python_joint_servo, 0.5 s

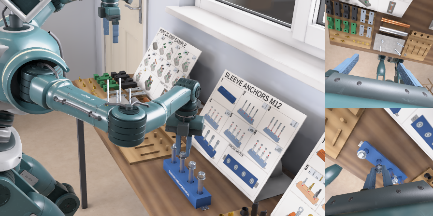R joints 80 62 -84 102 -95 89 165, 453 -321 869, -1 0 -100, 81 -58 0, 18. L joints 115 55 -87 106 -69 108 -125, 402 253 1088, 0 0 -100, 0 -100 0, 110. Torso joints 336. Base. Camera -84 -1330 1547, 38 82 -42, 92 -40 4
right.servo_j([1.403, 1.090, -1.465, 1.776, -1.652, 1.549, 2.876])
right.gripper.move(0.018)
left.servo_j([2.015, 0.967, -1.519, 1.855, -1.198, 1.891, -2.184])
left.gripper.move(0.110)
torso.move(0.336)
base.move(0.000, 0.000, 0.000)

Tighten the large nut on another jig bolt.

right.servo_j([1.401, 1.088, -1.463, 1.777, -1.655, 1.553, 2.569])
right.gripper.move(0.033)
